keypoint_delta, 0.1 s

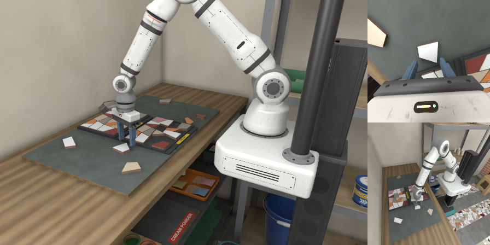R -195 523 1014, 0 100 1, -73 0 69, 57. Base. Camera 573, 1 40 92, 100 -4 0

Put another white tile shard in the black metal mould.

R492503492499500490501501505 B500500500
